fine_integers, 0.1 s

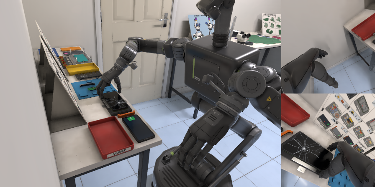R 463 -277 835, 0 0 -100, 100 -5 0, 88, tips 15 -4 125, 23 99 125, 6 100 125, -10 40 66, -21 39 60. L 453 301 939, 0 0 -100, -100 0 0, 96, tips 15 12 123, 21 -106 124, 4 -106 125, -13 -107 122, -28 -104 102. Base. Camera 815 553 1341, -47 -73 -49, -85 52 6
46340,-27719,83525,-22729,-21687,26,8798,1505,-389,12465,2336,9863,12546,603,9956,12524,-972,4024,6582,-2108,3904,5952,45331,30123,93883,22204,-22202,-23,9600,1503,1199,12309,2111,-10566,12423,399,-10620,12530,-1255,-10690,12154,-2815,-10436,10222,0,0,0

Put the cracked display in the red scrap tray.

46307,-27768,82910,-22736,-21688,11,8963,1496,-584,12424,2345,9885,12560,609,9935,12507,-975,4016,6546,-2083,3897,5959,45303,30128,93899,22211,-22207,-18,9600,1502,1198,12309,2112,-10566,12423,399,-10620,12530,-1256,-10690,12154,-2816,-10436,10223,0,-11,0
